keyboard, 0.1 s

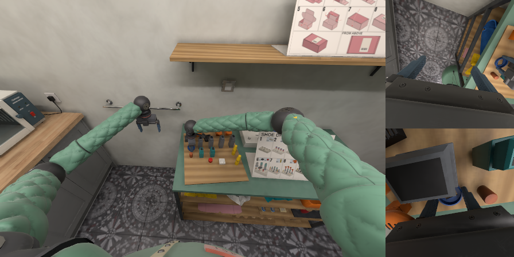R -9 795 614, 0 100 0, 12 0 -99, 55. L -282 632 630, 0 100 0, 100 0 0, 110. Base. Camera 1638, 0 70 71, 100 0 0

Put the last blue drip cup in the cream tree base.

R> r4 x4
